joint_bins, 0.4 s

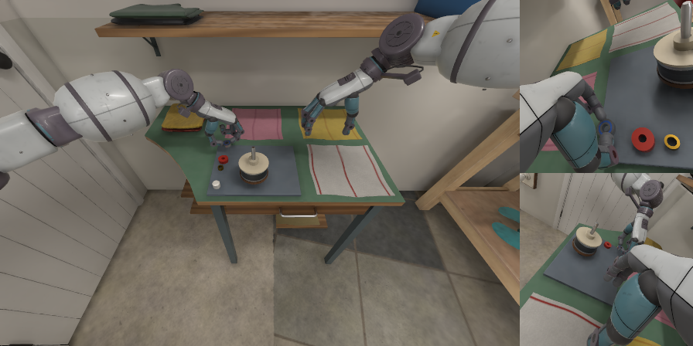R joints -33 128 63 96 -46 56 122, 745 -208 896, -1 0 -100, 9 100 0, 96, tips 21 -1 153, 34 116 155, 9 116 155. L joints 112 45 -80 89 99 -58 -26, 810 124 785, -6 -2 -100, -41 91 1, 12, tips 24 -34 133, 26 -79 135, 8 -55 81. Torso joints 289. Base. Head 0 48. Camera 254 0 1236, 67 0 -74, 0 -100 0

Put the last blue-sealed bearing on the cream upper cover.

128 128 128 128 128 128 128 206 128 128 128 128 128 128 128 128 128 133 129 129 132 129 124 133 18 128 128 128 128 128 128 128 128 128 128 128 128 128 128 128
